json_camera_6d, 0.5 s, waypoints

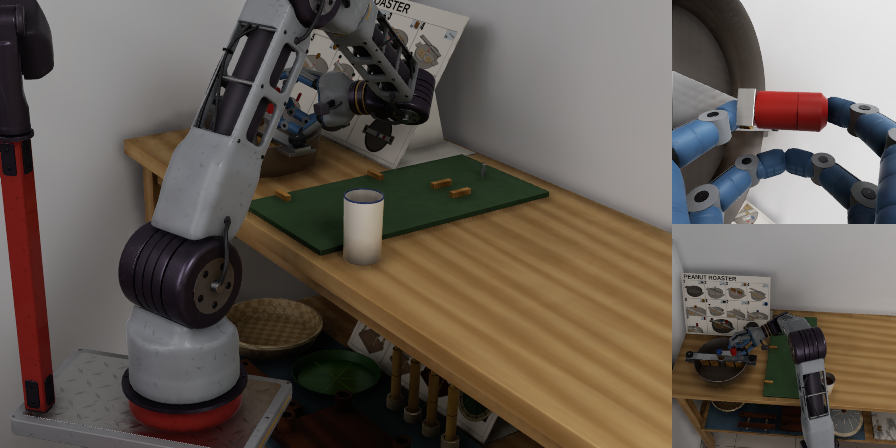R -100 -220 1915, -89 -3 45, -14 -94 -33, 51, tips 18 -33 146, 18 34 146, -18 6 137, -18 -5 137. Camera 656, 2 -92 -38
{"arm": {"position": [-0.100, -0.220, 1.915], "rotation": [-0.428, 0.353, -0.832, -0.137, -0.935, -0.326], "gripper": 0.051, "thumb": [0.018, -0.033, 0.146], "index": [0.018, 0.034, 0.146], "middle": [-0.018, 0.006, 0.137], "ring": [-0.018, -0.005, 0.137]}}

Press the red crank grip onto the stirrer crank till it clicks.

{"arm": {"position": [-0.098, -0.220, 1.914], "rotation": [-0.435, 0.351, -0.829, -0.139, -0.936, -0.323], "gripper": 0.036, "thumb": [0.018, 0.001, 0.133], "index": [0.018, -0.015, 0.123], "middle": [-0.018, -0.001, 0.131], "ring": [-0.018, 0.003, 0.130]}}
